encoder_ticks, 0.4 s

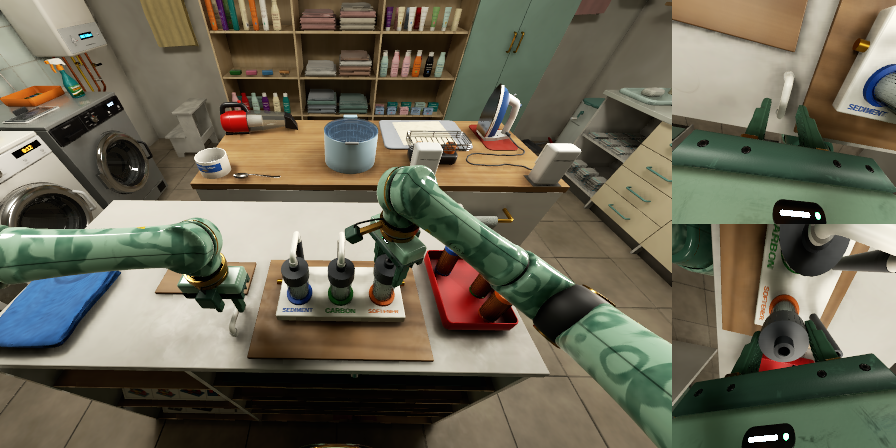R joints 53 21 -52 103 118 -153 -172, 435 -108 142, -1 0 -100, 89 46 -1, 56. L joints 83 53 -105 117 97 -85 92, 382 234 76, 1 0 -100, -1 -100 0, 36. Torso joints 410. Base. Head 0 45. Camera 124 1 590, 71 0 -71, 1 -100 0
2651,2286,1458,3218,3395,311,86,56,2993,2648,848,3374,3149,1080,3093,36,410,0,0,2048,2053,2560

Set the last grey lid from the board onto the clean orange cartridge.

2648,2289,1449,3216,3366,337,208,46,2994,2648,848,3374,3151,1080,3093,36,410,0,0,2048,2051,2561
